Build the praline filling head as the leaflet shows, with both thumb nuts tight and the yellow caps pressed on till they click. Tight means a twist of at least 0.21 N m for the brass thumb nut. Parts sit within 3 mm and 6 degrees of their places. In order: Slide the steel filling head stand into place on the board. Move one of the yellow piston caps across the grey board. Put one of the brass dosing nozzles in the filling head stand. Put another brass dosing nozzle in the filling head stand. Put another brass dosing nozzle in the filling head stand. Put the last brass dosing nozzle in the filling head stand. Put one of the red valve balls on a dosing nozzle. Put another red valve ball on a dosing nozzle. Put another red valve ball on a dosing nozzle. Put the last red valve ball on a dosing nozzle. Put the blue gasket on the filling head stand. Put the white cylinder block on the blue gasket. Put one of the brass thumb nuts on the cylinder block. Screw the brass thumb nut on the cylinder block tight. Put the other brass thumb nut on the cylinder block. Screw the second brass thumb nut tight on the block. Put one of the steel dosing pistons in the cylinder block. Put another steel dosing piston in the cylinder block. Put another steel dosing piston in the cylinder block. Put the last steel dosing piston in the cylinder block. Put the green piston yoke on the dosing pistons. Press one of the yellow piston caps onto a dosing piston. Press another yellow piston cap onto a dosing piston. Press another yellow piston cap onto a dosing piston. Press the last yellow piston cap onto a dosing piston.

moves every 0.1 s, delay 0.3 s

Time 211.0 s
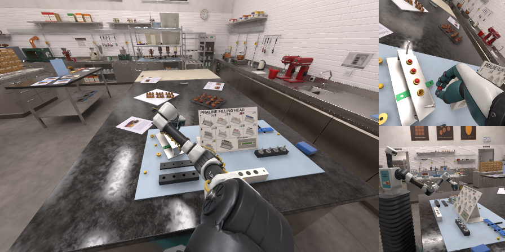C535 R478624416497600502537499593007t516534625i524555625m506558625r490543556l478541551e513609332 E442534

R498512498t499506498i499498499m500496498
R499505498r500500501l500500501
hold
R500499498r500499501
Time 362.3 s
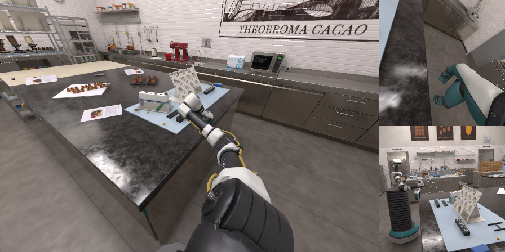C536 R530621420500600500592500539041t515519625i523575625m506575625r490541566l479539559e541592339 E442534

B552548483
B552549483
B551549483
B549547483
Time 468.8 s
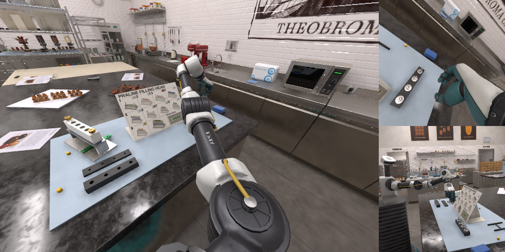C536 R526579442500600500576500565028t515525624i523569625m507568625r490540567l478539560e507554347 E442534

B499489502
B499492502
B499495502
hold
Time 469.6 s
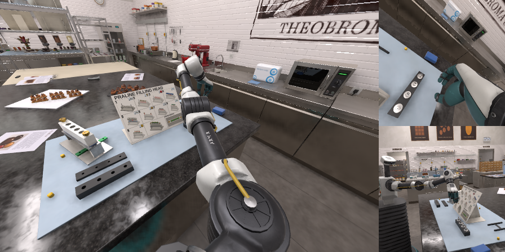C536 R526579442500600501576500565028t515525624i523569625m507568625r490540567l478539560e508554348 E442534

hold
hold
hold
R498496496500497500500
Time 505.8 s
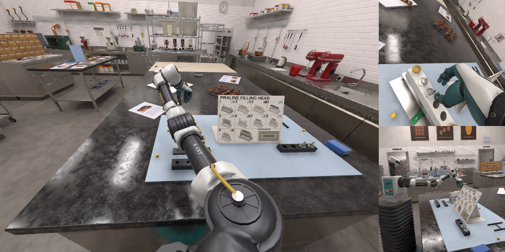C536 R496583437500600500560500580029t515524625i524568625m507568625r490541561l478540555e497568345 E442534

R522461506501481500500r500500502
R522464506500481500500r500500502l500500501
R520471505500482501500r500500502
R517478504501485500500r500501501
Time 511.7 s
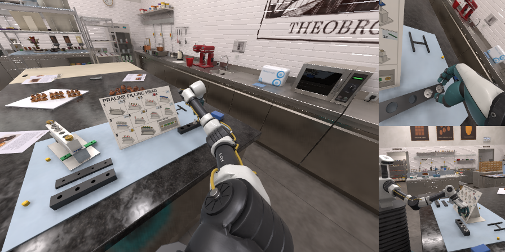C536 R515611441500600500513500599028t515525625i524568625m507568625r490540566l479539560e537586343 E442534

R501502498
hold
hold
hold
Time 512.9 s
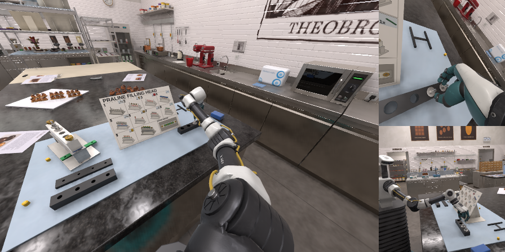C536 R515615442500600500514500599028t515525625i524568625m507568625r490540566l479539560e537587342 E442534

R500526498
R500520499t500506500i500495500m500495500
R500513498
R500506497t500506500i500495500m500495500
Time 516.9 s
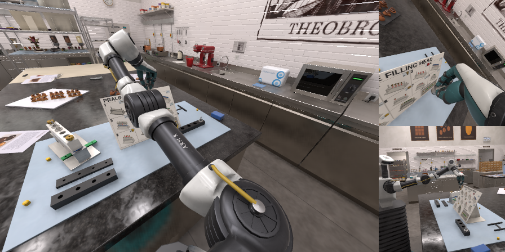C536 R447558417500600500545500589006t515534624i523555625m505557625r490543556l478542551e471543330 E442534

hold
hold
Rt499514495i499495498m500490495
B505504507
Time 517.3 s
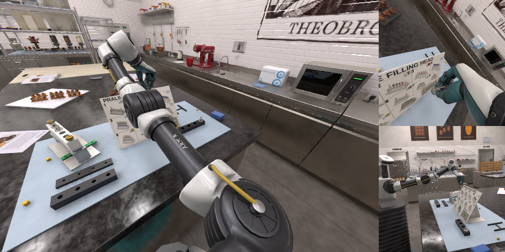C536 R447558417500600500545500589006t515534625i523554625m505557626r490543556l478542551e471543330 E442534

R501497497500501500500 B513512519
B523521533
B531529545
B536534553
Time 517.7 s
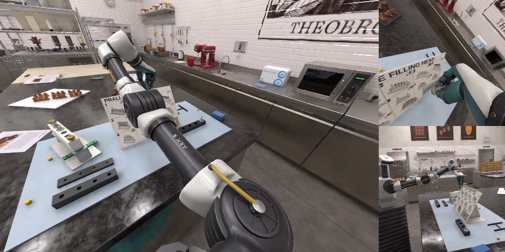C536 R446558417499600500545501589006t514534624i523554625m505557626r490543556l478542551e471543330 E442534

R497500498 B539538557
B540538558
B537536554
B531530547
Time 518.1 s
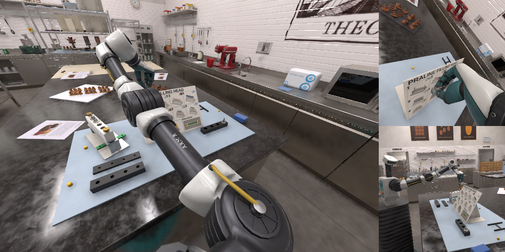C536 R446558416500600500545500589006t514534624i523554625m505557626r490543556l478542551e471542329 E442534

B524523537
B515514523
hold
hold
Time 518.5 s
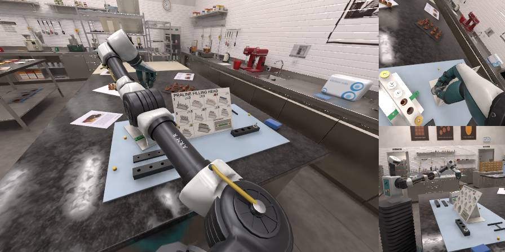C536 R448558417500600500546500589006t514534624i523554625m505557626r490543556l478542551e476543330 E442534

hold
hold
hold
hold
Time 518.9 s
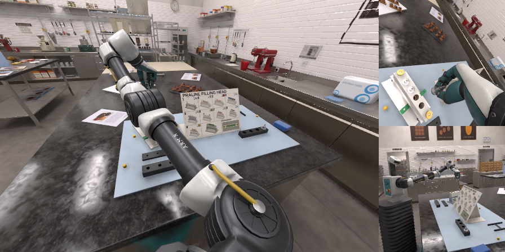C536 R448558417499600500546500589006t514534624i523554625m505557626r490543556l478542551e472543330 E442534

hold
hold
hold
hold
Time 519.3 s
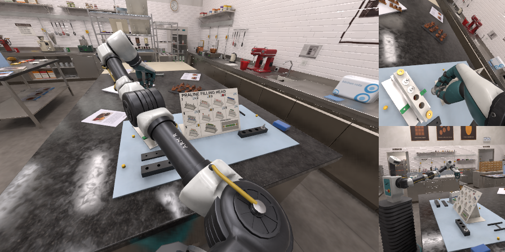C536 R447558417500600500546500589006t514534624i523554625m505557626r490543556l478542551e471542330 E442534

R499507496
R497517495t498513496i499496499m500489495
R495530495500499500500
R495537496
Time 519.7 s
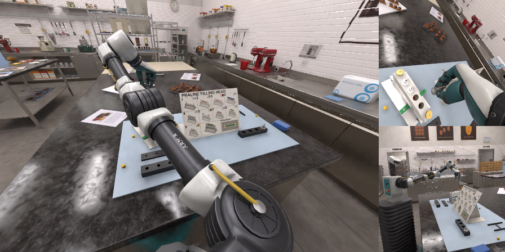C536 R447559417499600500546500589006t514534624i523554625m505557626r490543556l478542551e471544330 E442534

R495543496500499500500
R495542496
R495538496500499499500
R496530496
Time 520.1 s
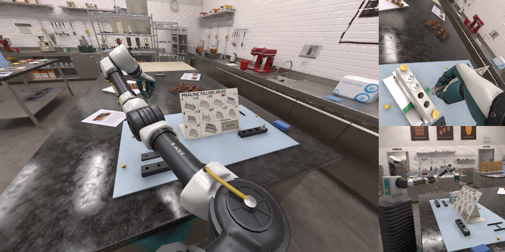C536 R445572416500600500545500589007t514534624i523554625m505557626r490543556l478542551e470556330 E442534

R497521496
R499515497
R500506498
hold
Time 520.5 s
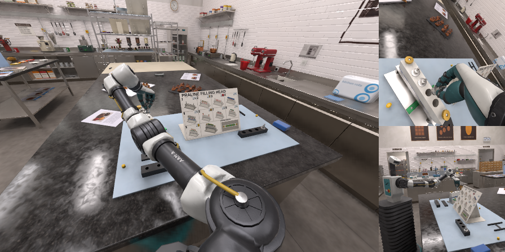C536 R443588415501600500544500590007t514534624i523554625m505557626r490543556l478542551e471571329 E442534

hold
R499499498
R498501498
R498502498
R500501498
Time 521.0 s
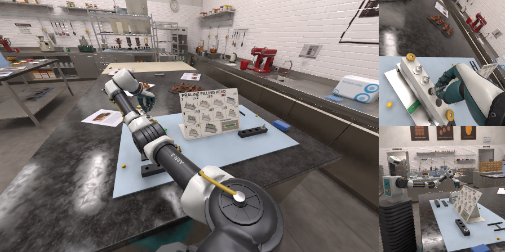C536 R442590415500600500544500590007t514534624i523554625m505557626r490543556l478542551e471573329 E442534

R501501498
R501500498
R501500498
R502499498
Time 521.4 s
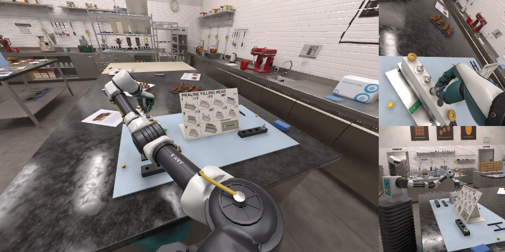C536 R442592415500600500544500590007t514534624i523554625m505557626r490543556l478542551e471573329 E442534

R501499499
Rt500513496m500489494
R499498498
hold
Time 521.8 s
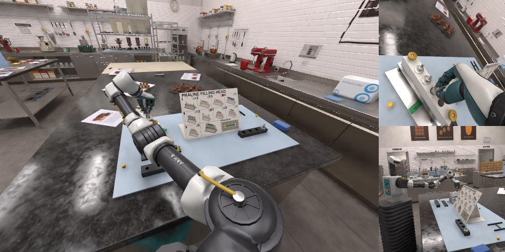C536 R442593415500600500544500590007t514534624i523554625m505557626r490543556l478542551e471574329 E442534

R500498497
R501498497
R501499496
hold
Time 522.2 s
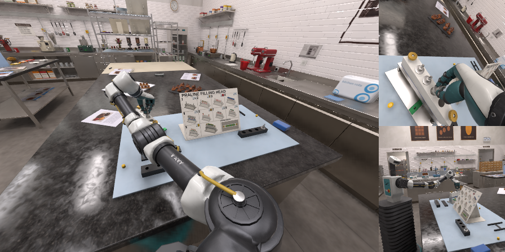C536 R441593415500600500544500590007t514534625i523554625m505557625r490543556l478542551e471573329 E442534

R502499497
hold
R502500499
R500501499
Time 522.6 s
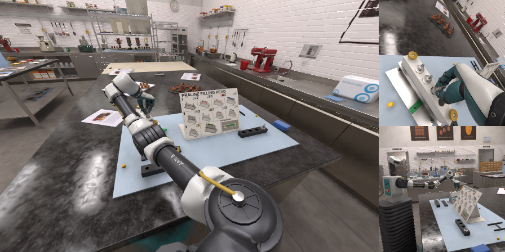C536 R442593415500600500544500590007t514534625i523554625m505557625r490543556l478542551e471575329 E442534

R500503499
R500503498
hold
hold
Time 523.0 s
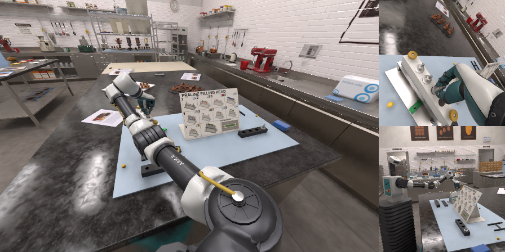C536 R442594415500600500544500590007t514534625i523554625m505557625r490543556l478542551e471575329 E442534

R501497498
hold
hold
R501501498
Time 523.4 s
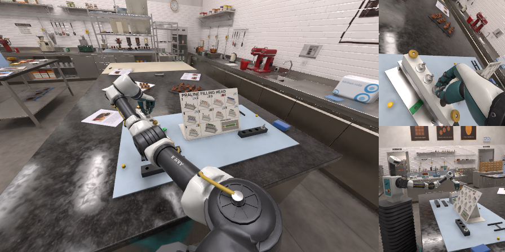C536 R442595415500600500544500590007t514534625i523554625m505557625r490543556l478542551e471576329 E442534

R501504498
R501506498
R501505498
R501503498
hold
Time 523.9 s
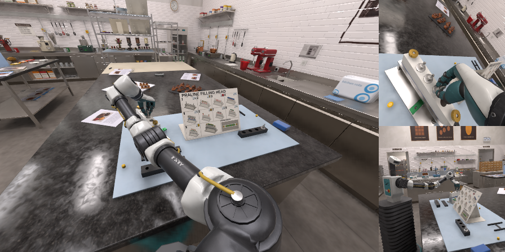C536 R442597415500600500544500590007t514534625i523554625m505557625r490543556l478542551e472577329 E442534

hold
hold
R500498498t500507498i500498499m500494497
R500499498t501500500i500499500m500499500
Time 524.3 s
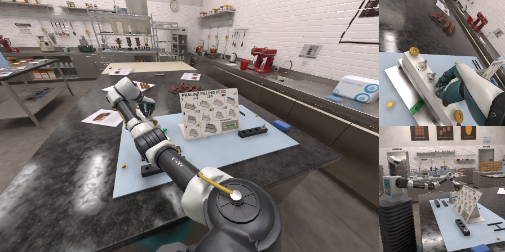C536 R442599415500600500544500590007t514534625i523554625m505557625r490543556l478542551e472578329 E442534

Rt500498500i500502500m500502500
R501496498t499500500i500501500m500501500
R501488498t499498500i500503500m500503500
R501478498t500496500i500506500m500505500
R501466498t501490500i500513500m500510500r500499502l500499504
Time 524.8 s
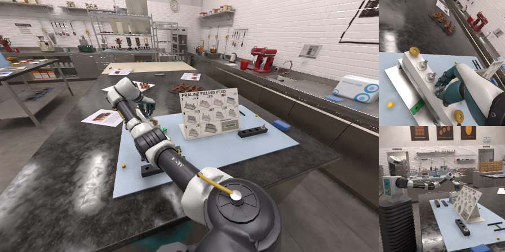C536 R442599415500600500544500590010t515531625i524555625m505558626r490543556l478542551e472578329 E442534

R501458497t501495500i500510500r500498506l500499503
R501449497i500506500r500499504l501498506
R501446497m501501500r500499506l501499504
R501448497r500499505l500500503
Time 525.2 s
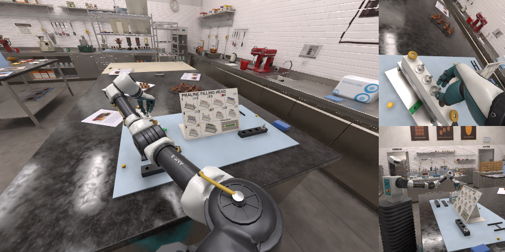C536 R442590415500600500544500590026t515525625i524565625m506566626r490542557l478541553e470570329 E442534

R501455497r500498503l500500502
R501465498r500500502
R501472498501500500500r500500501
R501484498l501500501
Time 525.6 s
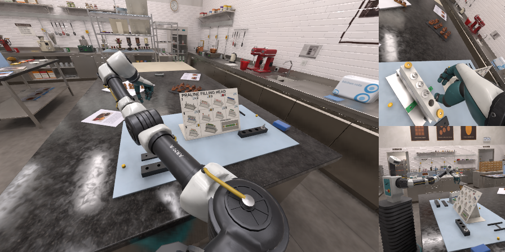C536 R442570415500600500544500590029t515525625i524568625m506569626r490540565l478540558e469552329 E442534

hold
hold
R501499497
hold
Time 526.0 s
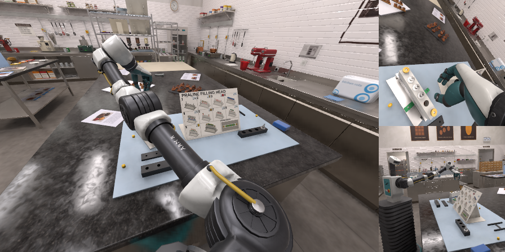C536 R442561415501600500544500590029t515525625i524568625m507568626r490540566l479539559e469543328 E442534

hold
hold
B498498497
B494491487
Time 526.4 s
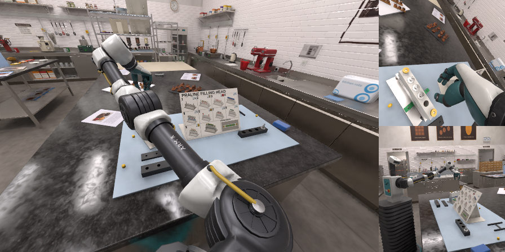C536 R442561415501600500544500590029t515525625i524568625m507568626r490540566l479539560e469544328 E442534

B487483475
B481476464
B478472459
B479472460
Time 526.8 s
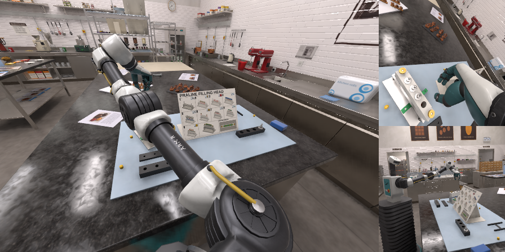C536 R443561415501600501544499590029t515525625i524568625m507568626r490540566l479539560e472544329 E442534

B483478467
B489486478
B495493489
B496492488
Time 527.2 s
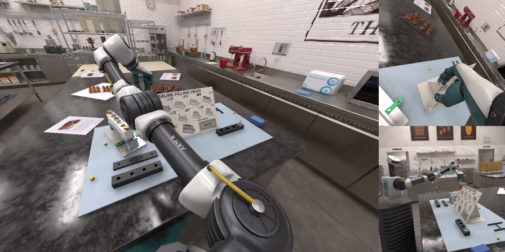C536 R442561415500600500544500590029t515525625i524568625m507568626r490540566l479539560e467544327 E442534

B494483477
B490473465
B487468458
B486467457
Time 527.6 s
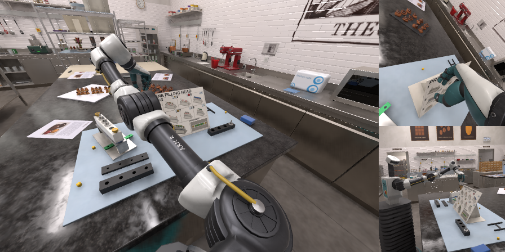C535 R442561415501600501544499590029t515525625i524568625m507568626r490540566l479539560e471544330 E442534

B488471462
B492480474
B496491488
hold
